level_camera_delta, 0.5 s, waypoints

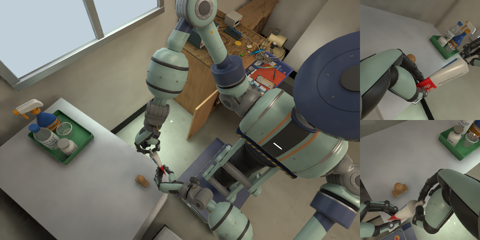R -51 754 255, 38 86 -33, -91 41 0, 2, tips 18 34 106, 20 56 108, 7 45 63, -10 43 56. L -10 836 208, -31 41 86, 89 -20 42, 7, tips 15 -35 125, 21 -57 126, 3 -57 125, -13 -53 122. Camera 1785, 7 88 47, 100 -8 0

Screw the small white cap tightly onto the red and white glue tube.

R504500499544597464498t501510495i500490495m500499501r500499501 L499497501501500500493t504482494i499514494m501504498r501505498
